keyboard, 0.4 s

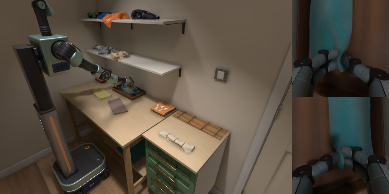R -149 783 1539, 9 82 57, 63 -49 61, 1, tips 0 -9 145, 12 8 146, -12 10 146. L -304 784 1700, 57 82 6, -63 49 -61, 3, tips 0 11 145, 12 -9 145, -12 -10 146. Base. Camera 816, -1 48 88, 100 3 0

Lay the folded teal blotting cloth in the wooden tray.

R> d5 r3 w5 i1 e1 l5 x1 L> d4 r3 w5 i5 q2 l1 x3 thumb 0 -2 -1 index 0 2 -1 middle 0 1 -1
